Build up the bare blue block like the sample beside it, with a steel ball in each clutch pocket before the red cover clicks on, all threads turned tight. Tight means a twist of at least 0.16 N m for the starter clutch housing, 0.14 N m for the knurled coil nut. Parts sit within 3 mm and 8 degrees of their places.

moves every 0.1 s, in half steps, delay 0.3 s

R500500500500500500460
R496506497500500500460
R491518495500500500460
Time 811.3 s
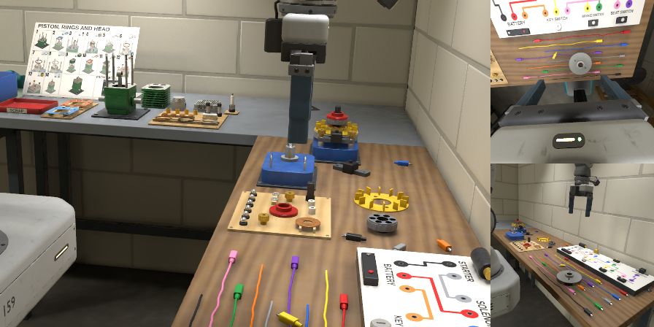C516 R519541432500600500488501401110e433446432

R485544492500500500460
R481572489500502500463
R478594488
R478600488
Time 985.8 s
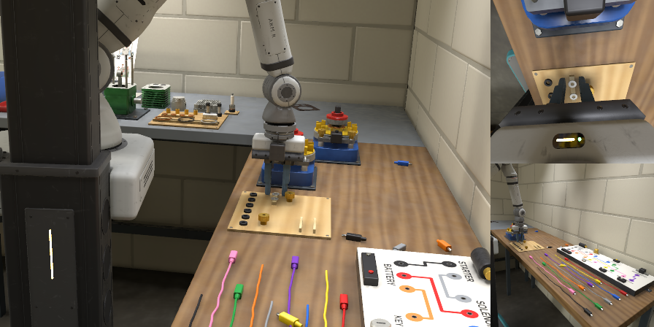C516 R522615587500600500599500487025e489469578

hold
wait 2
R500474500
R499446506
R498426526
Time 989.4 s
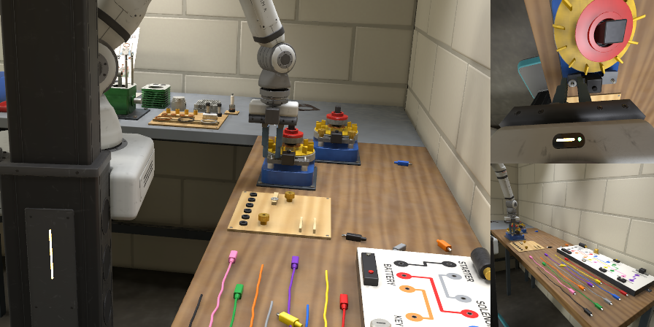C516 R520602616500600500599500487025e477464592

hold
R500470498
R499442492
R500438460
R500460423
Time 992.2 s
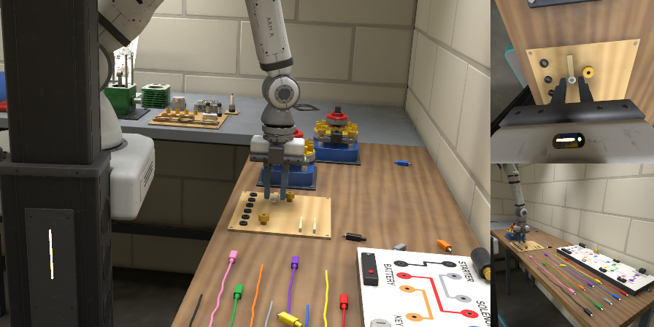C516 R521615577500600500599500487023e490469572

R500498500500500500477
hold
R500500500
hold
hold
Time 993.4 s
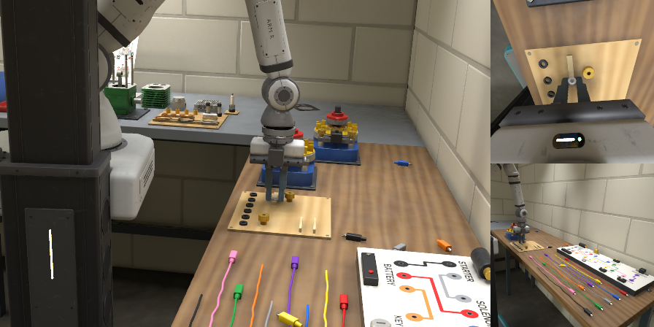C516 R521615577500600500599500487016e488468572

R551440591500494500500
R552448595500494500500
R554456597
R552466595502494500500
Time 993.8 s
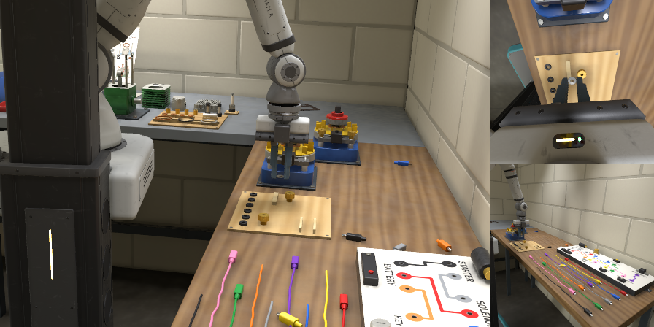C516 R526600586500600500600500491016e480461576

R544490582
R533512560502496500500
R517530531500498500500
R508532513500498500500
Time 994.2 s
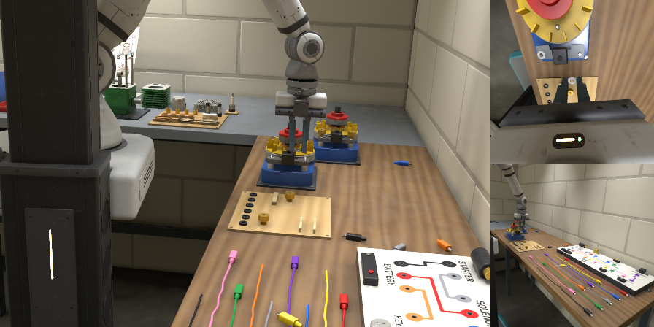C516 R536592606500600500600500494016e480464584

R500520502
R500508498
hold
hold
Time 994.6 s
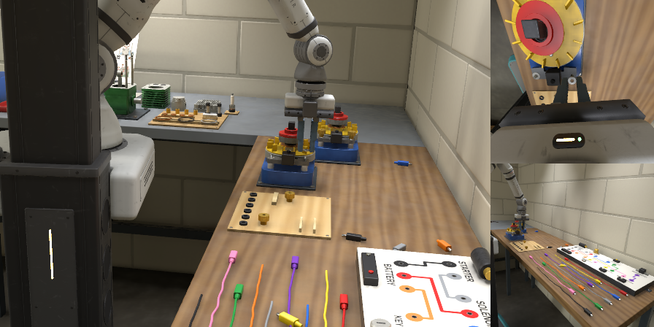C516 R539597612500600500600500496016e485468588

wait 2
R498502500
R498506500
R500510500
R500512500
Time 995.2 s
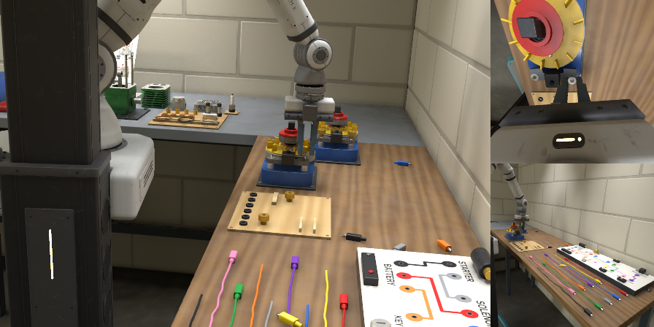C516 R540598611500600500600500496016e485468588

R500512500
R500512500
R500510500
R500506500
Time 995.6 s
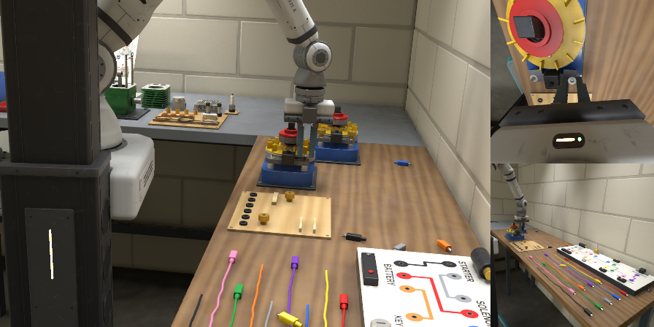C516 R539600611500600500600500496016e486469588

hold
hold
R500500500500500500510
R500500500500500500507
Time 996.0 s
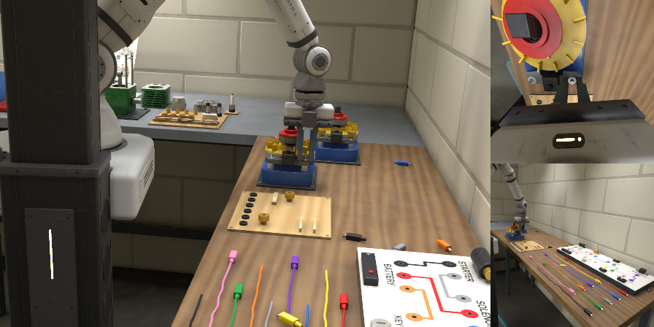C516 R539602611500600500600500496016e487470589

hold
hold
hold
hold
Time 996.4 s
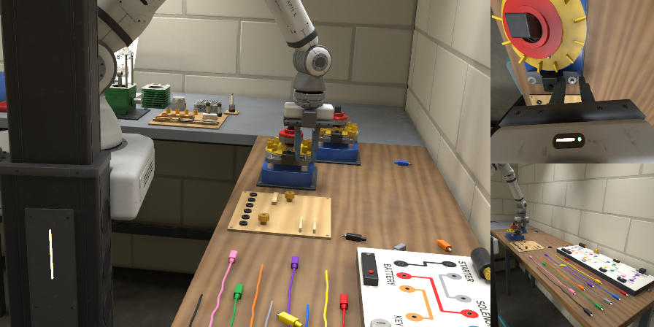C516 R539602611500600500600500496023e487470589

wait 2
R500472500
R499446496500502500500
R490440470500504498500
R479458442500506500500
R474488421500506500500
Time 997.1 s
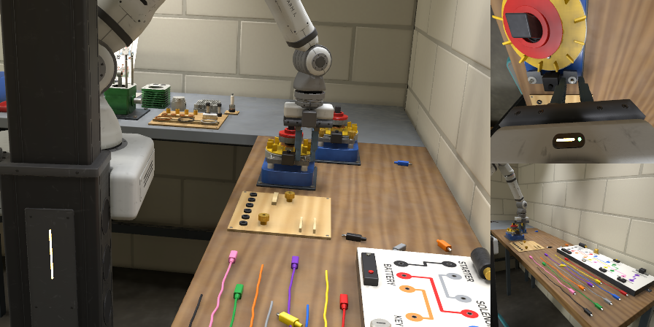C516 R540598612500600500600500496023e484467587

R473516415500506500500
R471540414500506500500
R472548419500506500500
R476548432
